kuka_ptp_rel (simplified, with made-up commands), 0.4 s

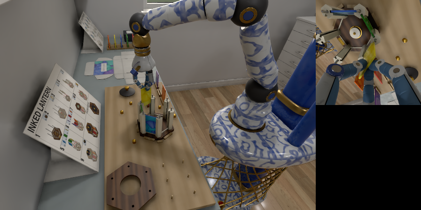R joints -8 26 -36 89 16 73 29, 500 -142 214, -5 2 -100, 51 -86 -5, 0, tips 0 -10 146, 6 4 146, -5 4 146. Torso joints 494. Base. Camera 584 487 639, -17 -75 -64, -98 19 3

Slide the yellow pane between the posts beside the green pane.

PTP_REL {A1 -0.29, A2 3.51, A3 -0.30, A4 5.21, A5 3.18, A6 -7.58, A7 -2.67}
GRIP(7.8)
